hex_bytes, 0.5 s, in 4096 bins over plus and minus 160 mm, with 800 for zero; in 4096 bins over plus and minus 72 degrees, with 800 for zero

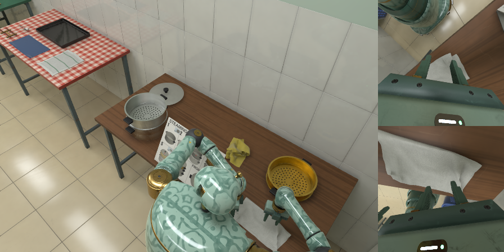R 390 1366 664, -12 99 -6, 94 9 -33, 47. L 202 1360 717, -1 99 -11, 9 11 99, 47. Base. Camera 1462, -1 72 69, 100 1 0

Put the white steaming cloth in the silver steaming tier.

C0F4F27BB7C87B89B49357C78737D57D67B5432935800800800
